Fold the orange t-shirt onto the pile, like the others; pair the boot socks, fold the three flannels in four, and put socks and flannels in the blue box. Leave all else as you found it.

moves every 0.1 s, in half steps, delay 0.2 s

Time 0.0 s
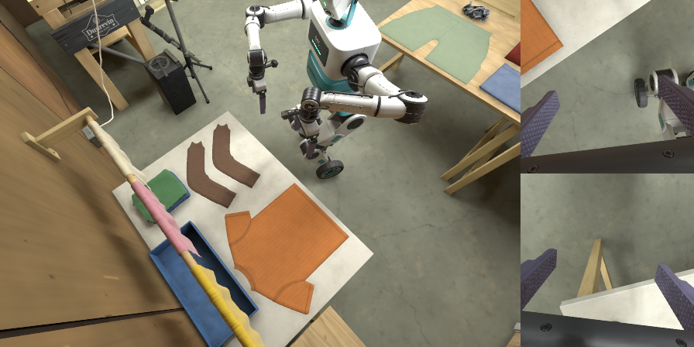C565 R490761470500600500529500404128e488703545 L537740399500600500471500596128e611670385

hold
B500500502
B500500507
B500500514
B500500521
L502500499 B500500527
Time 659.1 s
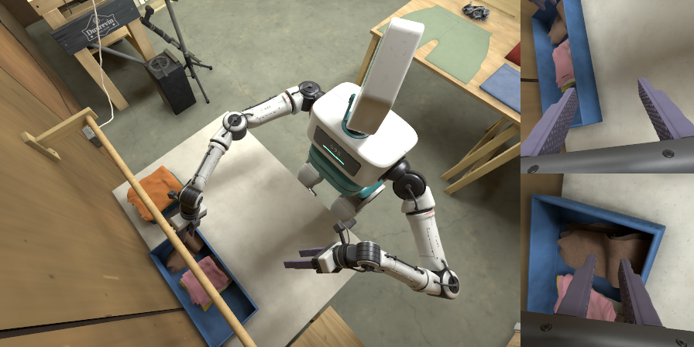C565 R419763306472591470564541565030e471699393 L521738281430571505564560547079e632727262

R511464512
R511464512
R510466510498500501500
R510470510
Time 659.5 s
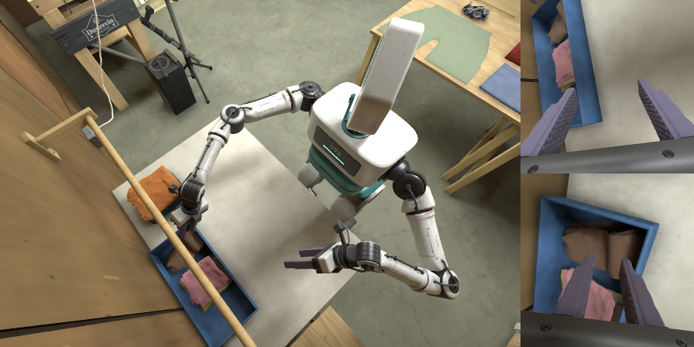C565 R421756308471591471564541565033e469695398 L521738281430571505564560547079e632727262

R508478507
R505486504
R504494502
hold
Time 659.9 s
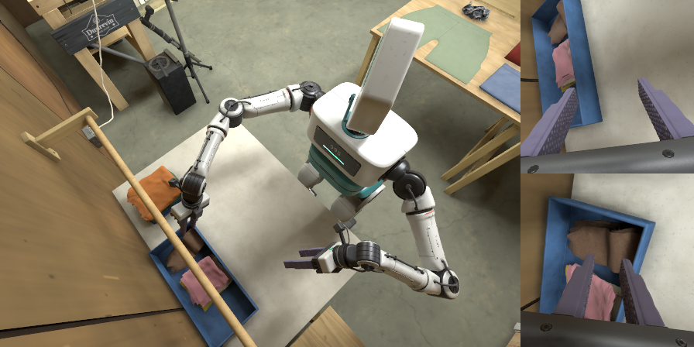C565 R423749310470591470563542565033e468692401 L521738281430571505564560547079e632727262

hold
hold
hold
R506494508500500500504
R513488518498498501513e493482528
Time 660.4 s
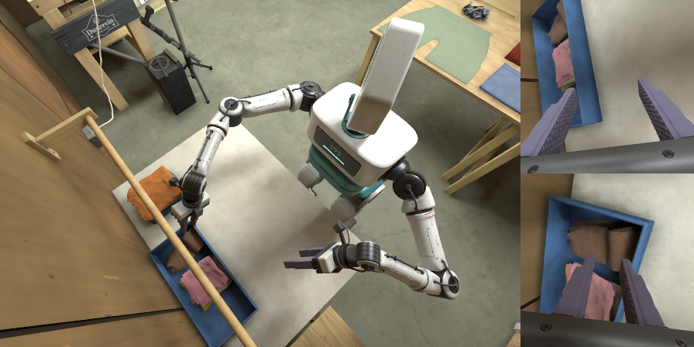C565 R424748311470591470563542565033e468691402 L521738281430571505564560547079e632727262

R523476535497498502500e488478554
R535470551497496502522
R539470559497494502500
R540474560497494502507
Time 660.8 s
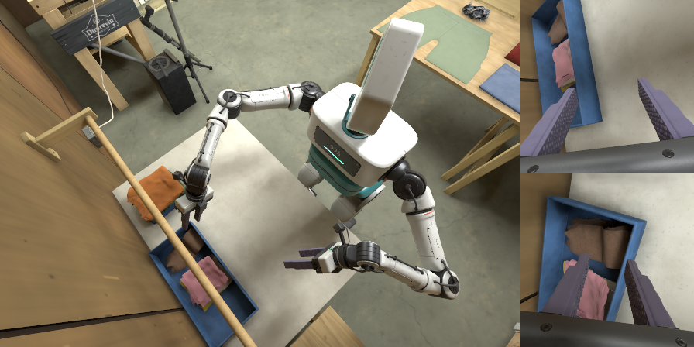C565 R428744316469590468562544565054e467689408 L521738281430571505564560547079e632727262

R539480559498496501500
R539484559498496501504
R540488560498494501500e503494575
R538492564500492500505
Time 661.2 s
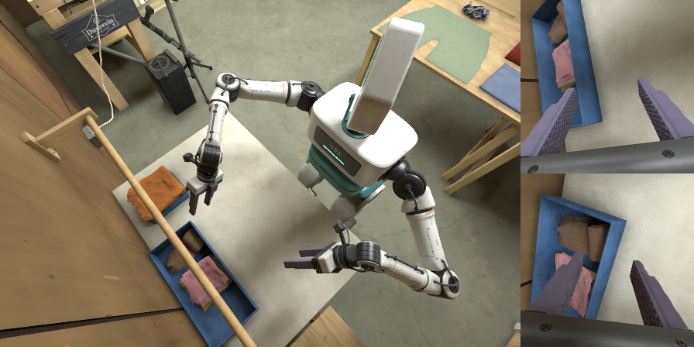C565 R436739329469588465558547566066e465686425 L521738281430571506564560547079e632727262

R538494564500492500500
R538494564500492500505
R536494565500492500500
R535496567499492498503
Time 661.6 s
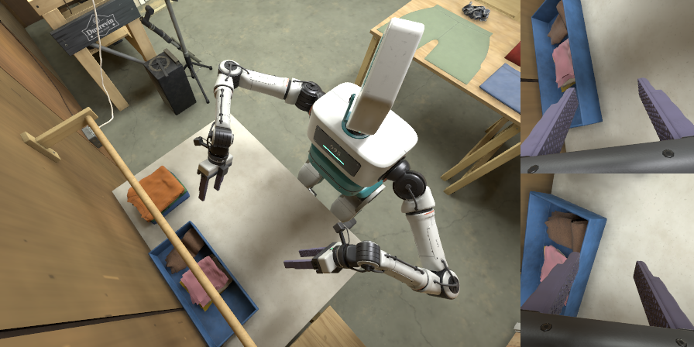C565 R445737343469587462554549569076e466687441 L521738281430571506564560547079e632727262

R531498562499494498500
R527500552500494500500
R519500536
R511500522500498500500
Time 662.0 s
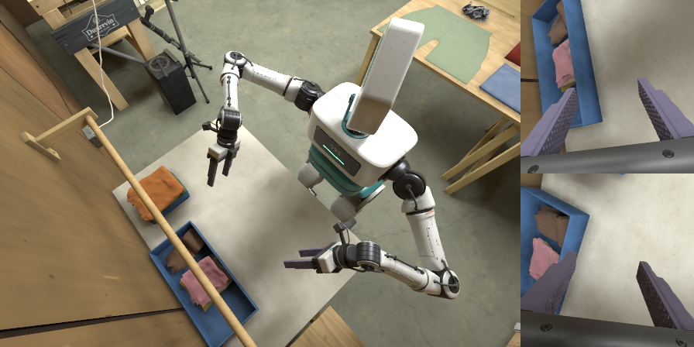C565 R452736357471587459550550571079e469690457 L521738281430571506564560547079e632727262

R504500509
hold
R500500500
hold
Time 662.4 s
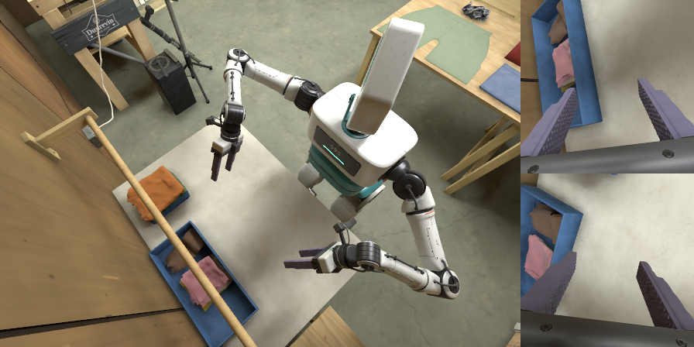C565 R454736361471586459549550571079e472692463 L521738281430571505564560547079e632727262

hold
hold
hold
hold
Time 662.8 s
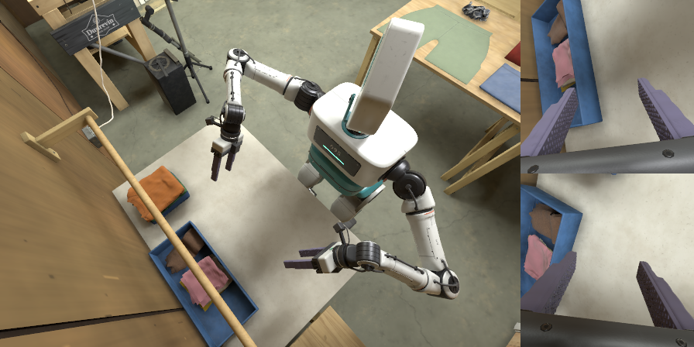C565 R454736361472587459549550571079e472692463 L521738281430571505564560547079e632727262

hold
hold
hold
hold
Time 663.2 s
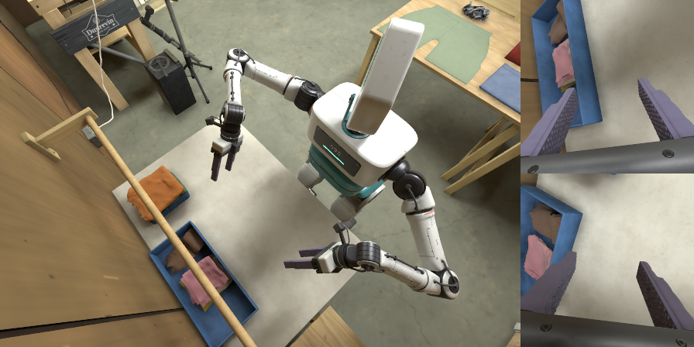C565 R454736361472587459549550571079e472692463 L521738281430571505564560547079e632727262

done
